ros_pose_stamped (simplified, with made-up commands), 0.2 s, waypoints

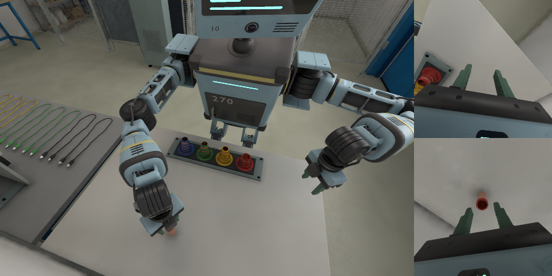R 623 -86 98, -1 0 -100, -87 49 1, 47. L 367 330 153, 1 -1 -100, 87 49 0, 51. Base. Camera 757 89 727, -62 -20 -75, -31 95 0
right_pose: {position: {x: 0.6227, y: -0.0865, z: 0.0984}, orientation: {x: 0.503, y: -0.864, z: -0.003, w: 0.002}}
right_gripper: {position: 0.0474}
left_pose: {position: {x: 0.3672, y: 0.3301, z: 0.1532}, orientation: {x: 0.505, y: 0.863, z: -0.003, w: 0.006}}
left_gripper: {position: 0.0505}
base: {forward: 0.0000, left: 0.0000, turn_left: 0.000}

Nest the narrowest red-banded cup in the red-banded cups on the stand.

right_pose: {position: {x: 0.6227, y: -0.0880, z: 0.0929}, orientation: {x: 0.503, y: -0.864, z: -0.003, w: 0.002}}
left_pose: {position: {x: 0.3670, y: 0.3301, z: 0.1532}, orientation: {x: 0.505, y: 0.863, z: -0.003, w: 0.006}}
base: {forward: -0.0002, left: -0.0001, turn_left: 0.000}
